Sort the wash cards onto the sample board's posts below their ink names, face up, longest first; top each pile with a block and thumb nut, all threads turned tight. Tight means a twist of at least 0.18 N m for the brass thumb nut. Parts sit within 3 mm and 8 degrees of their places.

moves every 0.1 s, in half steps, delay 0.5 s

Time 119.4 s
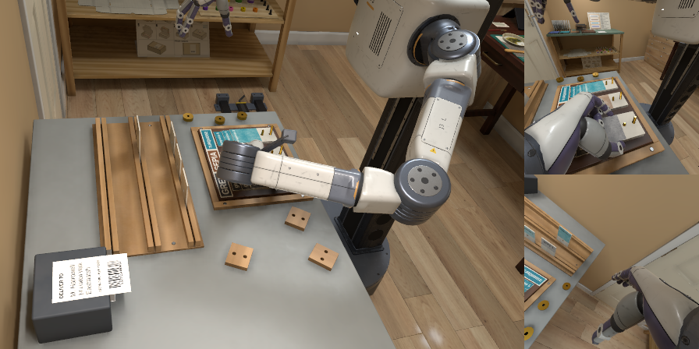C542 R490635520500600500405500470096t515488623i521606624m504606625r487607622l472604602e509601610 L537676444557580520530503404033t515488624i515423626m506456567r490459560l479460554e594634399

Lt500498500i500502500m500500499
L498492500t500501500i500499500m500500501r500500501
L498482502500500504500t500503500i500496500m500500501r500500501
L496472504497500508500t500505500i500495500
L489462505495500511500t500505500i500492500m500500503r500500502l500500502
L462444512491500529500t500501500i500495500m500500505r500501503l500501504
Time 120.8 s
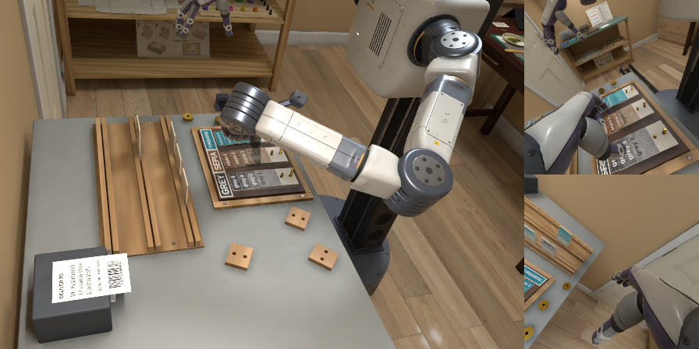C542 R490635521500600500405500470096t515488623i521606624m504606625r487607622l472604602e509601610 L518659450516599507529502404042t515492624i515414626m506456573r490460565l478461559e590627398

L393518518480500568500
L400530509481500560500e486532520
L417536502484500549500e490534521
L442534497488500533500
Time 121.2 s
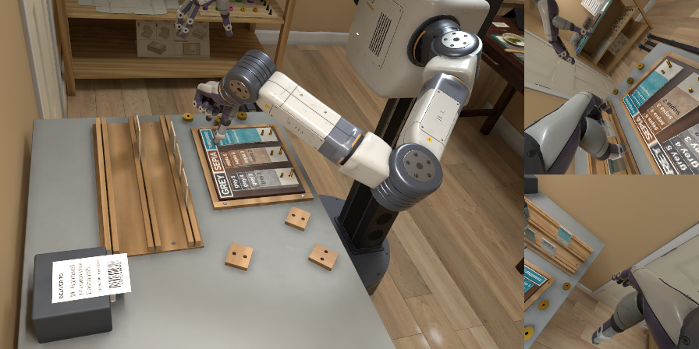C542 R490635521500600500405500470096t515488623i521606624m504606625r487607622l472604602e509601610 L496655455469595492528501404042t515492624i515414626m506456574r490460566l479461560e586628400

L464530496493500521500
L482518496
hold
hold
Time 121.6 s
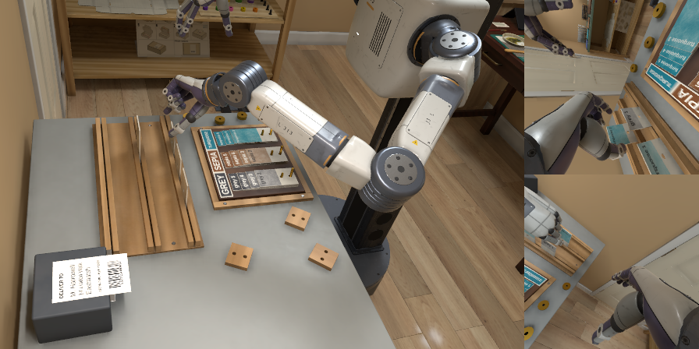C542 R490635520500600500405500470096t515488623i521606624m504606625r487607622l472604602e509601610 L474658457433572481528500404042t515492624i515414626m506456574r490460566l479461560e582635404

hold
L488512497
L477522493
L475526493500500502500
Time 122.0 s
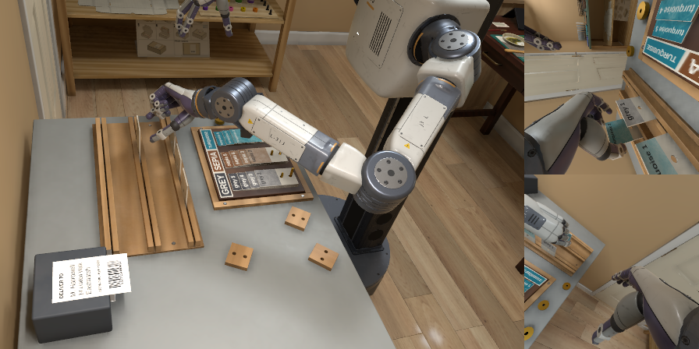C542 R490635520500600500405500470096t515488623i521606624m504606625r487607622l472604602e509601610 L469662456427565479528500404042t515492624i515414626m506456574r490460566l479461560e582638406

L479520491
L483516494
L488510497
L494506499
hold
